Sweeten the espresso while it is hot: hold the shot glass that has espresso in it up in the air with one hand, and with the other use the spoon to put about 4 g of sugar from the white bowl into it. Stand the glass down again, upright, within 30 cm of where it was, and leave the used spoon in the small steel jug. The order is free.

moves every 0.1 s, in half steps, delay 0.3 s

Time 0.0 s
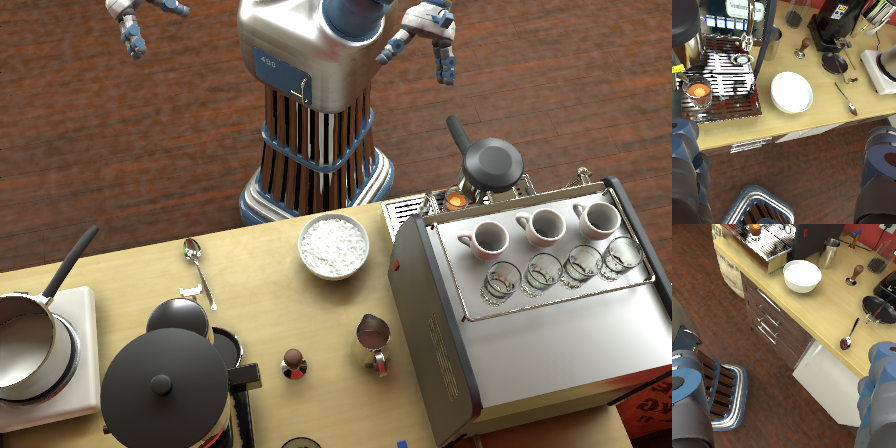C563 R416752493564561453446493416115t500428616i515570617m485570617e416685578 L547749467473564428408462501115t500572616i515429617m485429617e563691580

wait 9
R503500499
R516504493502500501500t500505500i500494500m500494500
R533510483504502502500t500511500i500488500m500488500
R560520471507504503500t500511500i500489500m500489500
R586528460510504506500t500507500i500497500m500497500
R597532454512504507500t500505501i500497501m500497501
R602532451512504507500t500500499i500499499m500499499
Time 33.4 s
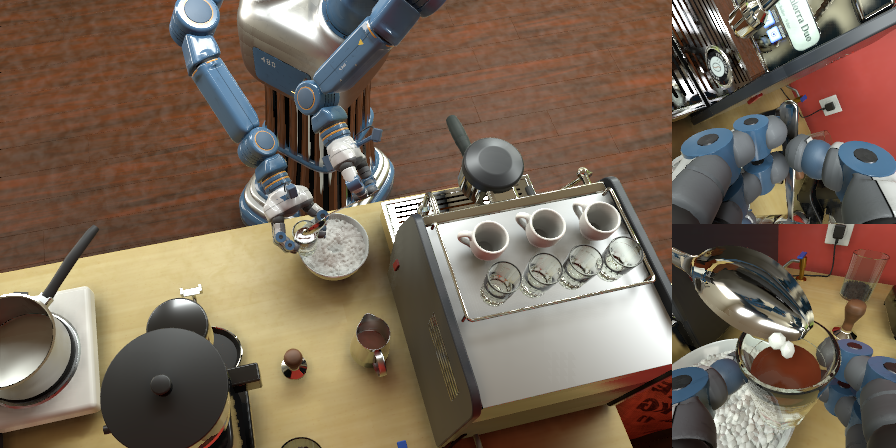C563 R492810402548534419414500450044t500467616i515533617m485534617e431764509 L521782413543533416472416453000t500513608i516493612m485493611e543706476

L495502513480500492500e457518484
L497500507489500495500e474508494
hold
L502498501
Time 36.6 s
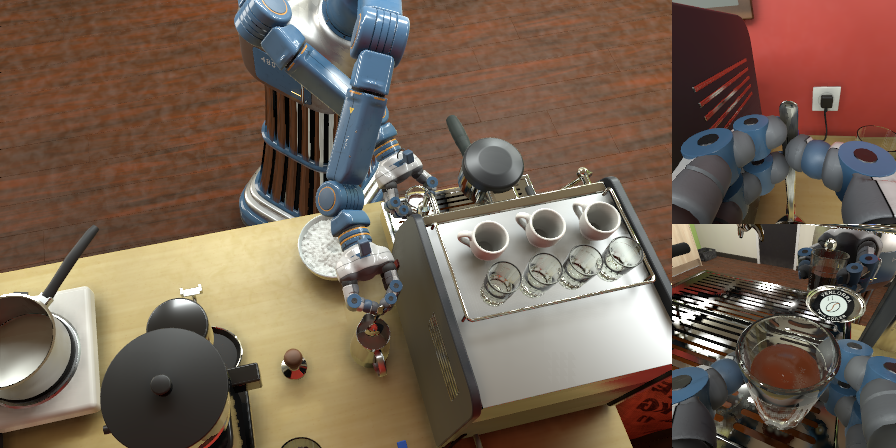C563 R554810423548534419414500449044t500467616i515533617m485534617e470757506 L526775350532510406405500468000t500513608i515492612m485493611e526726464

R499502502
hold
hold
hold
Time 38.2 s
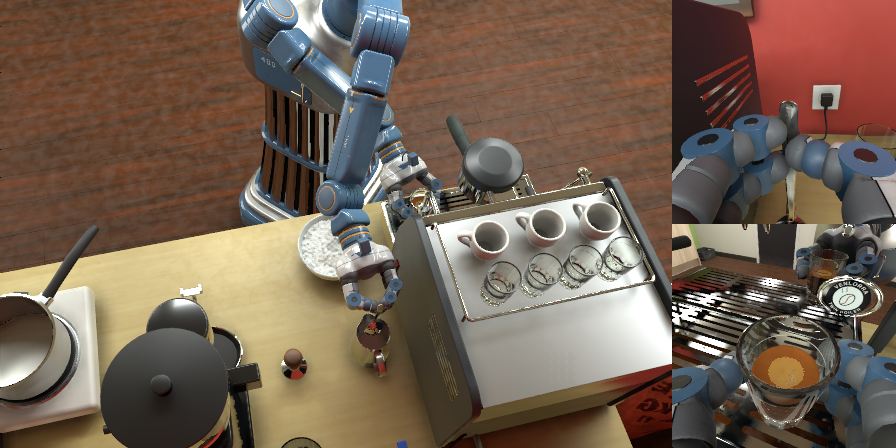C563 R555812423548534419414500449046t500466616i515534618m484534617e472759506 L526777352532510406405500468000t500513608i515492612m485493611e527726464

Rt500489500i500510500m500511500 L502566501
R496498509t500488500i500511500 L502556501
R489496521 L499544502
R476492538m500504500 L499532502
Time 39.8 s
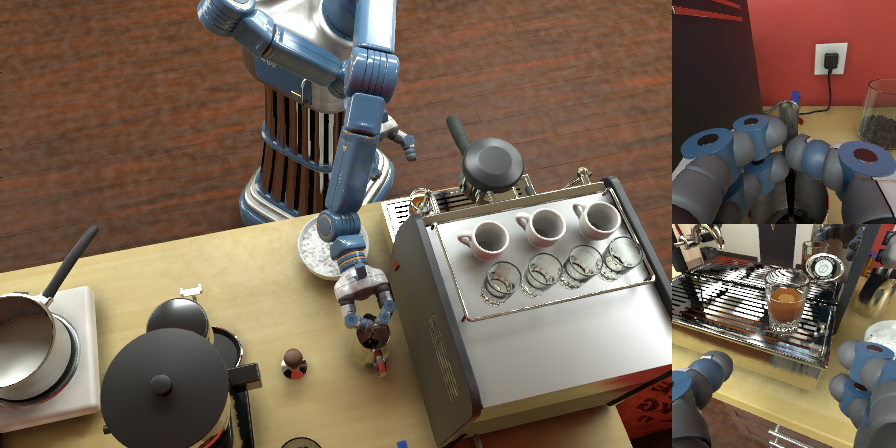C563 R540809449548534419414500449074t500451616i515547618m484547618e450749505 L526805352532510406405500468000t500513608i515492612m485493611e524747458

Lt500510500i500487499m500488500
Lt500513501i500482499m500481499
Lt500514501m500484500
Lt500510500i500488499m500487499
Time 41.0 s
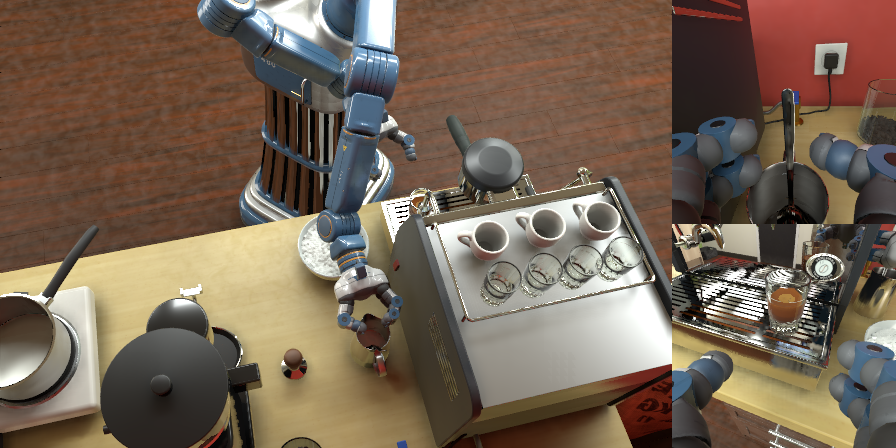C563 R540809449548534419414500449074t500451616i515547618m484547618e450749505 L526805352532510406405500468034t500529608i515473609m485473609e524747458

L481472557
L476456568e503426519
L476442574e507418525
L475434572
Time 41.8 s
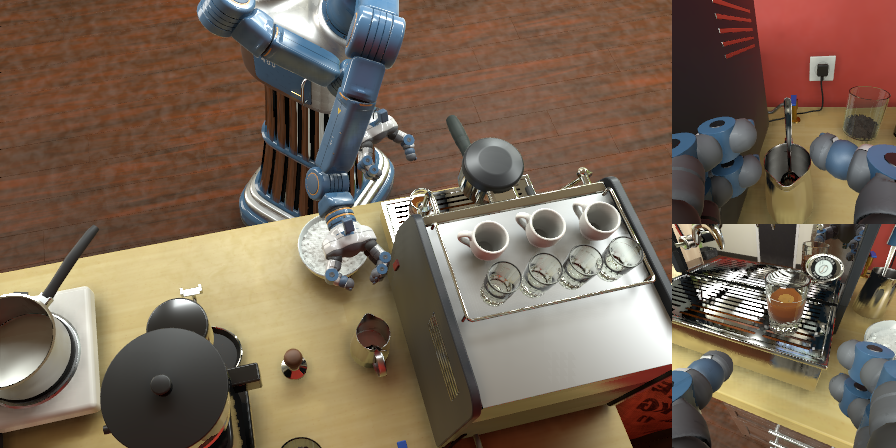C563 R540809449548534419414500449074t500451616i515547618m484547618e450749505 L519792373531510406405500468034t500529608i515473609m485473609e524724465

hold
hold
hold
hold
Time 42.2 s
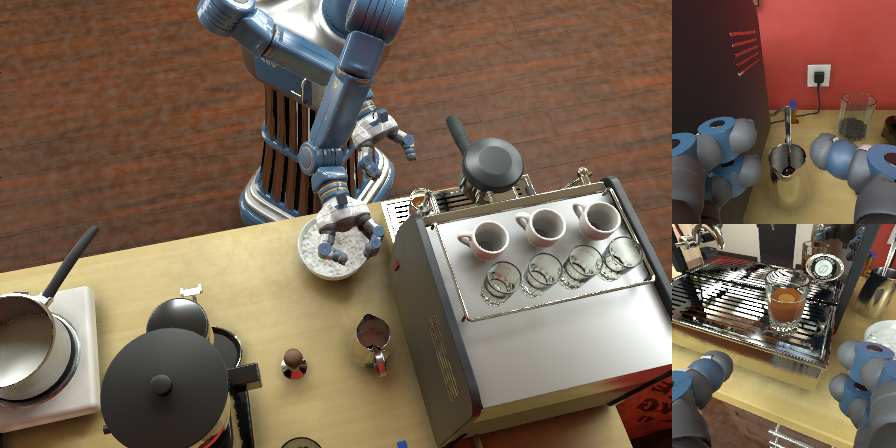C563 R540809449548534419414500449074t500451616i515547618m484547618e450749505 L517784380532510406405500468034t500529608i515473609m485473609e524715469

hold
hold
hold
hold
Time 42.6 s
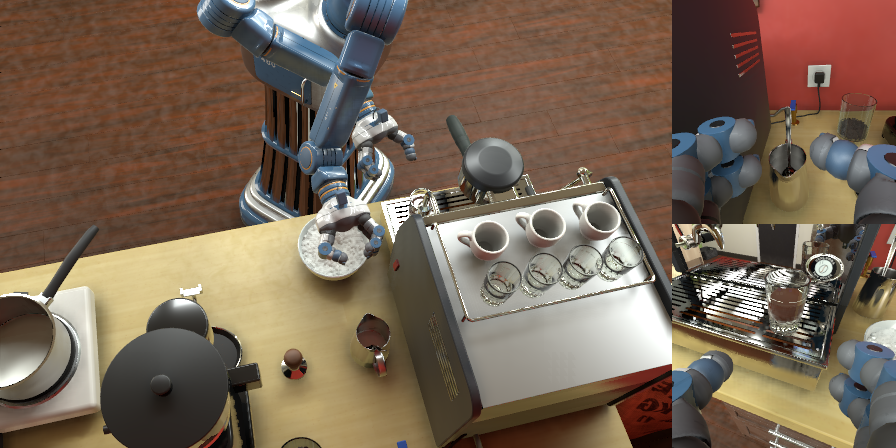C563 R540809449548534419414500449074t500451616i515547618m484547618e450749505 L517784380532510406405500468034t500529608i515473609m485473609e524715469

hold
hold
hold
hold
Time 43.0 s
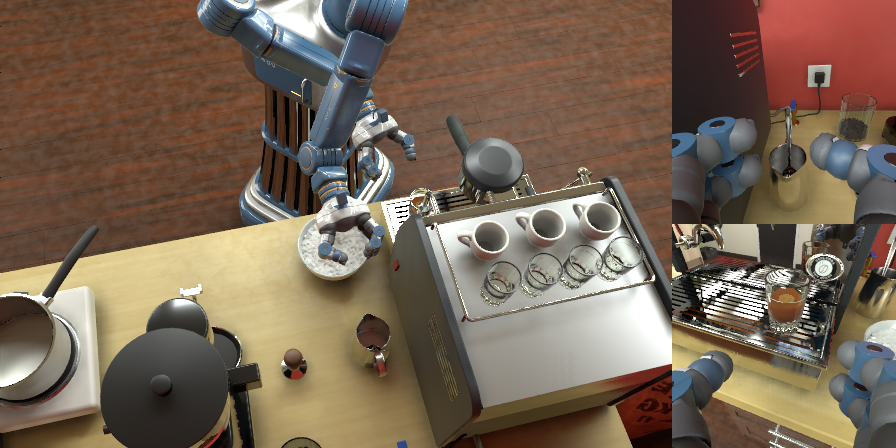C563 R540809449548534419414500449074t500451616i515547618m484547618e450749505 L517784380532510406405500468034t500529608i515473609m485473609e524715469

hold
hold
hold
hold
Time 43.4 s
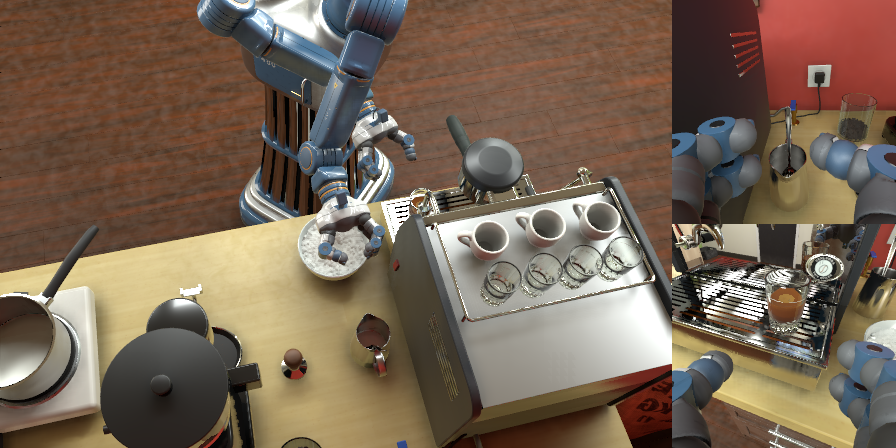C563 R540809449548534419414500449074t500451616i515547618m484547618e450749505 L517784380532510406405500468034t500529608i515473609m485473609e524715469

hold
hold
hold
hold
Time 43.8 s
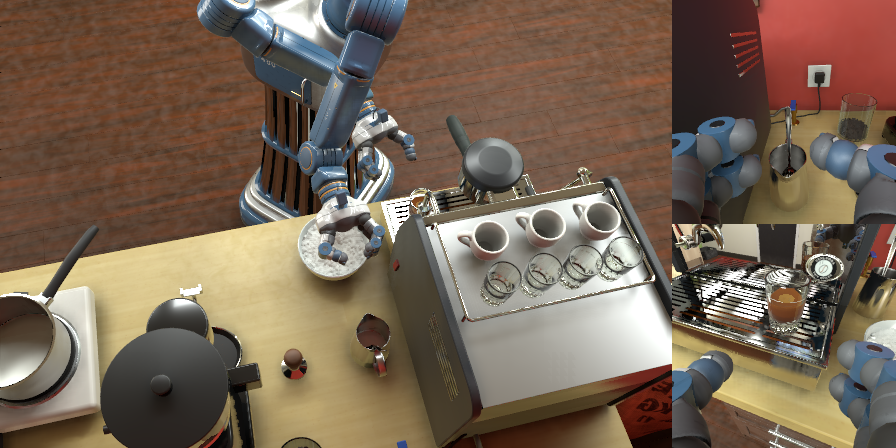C563 R540809449548534419414500449074t500451616i515547618m484547618e450749505 L517784380532510406405500468034t500529608i515473609m485473609e524715469

done
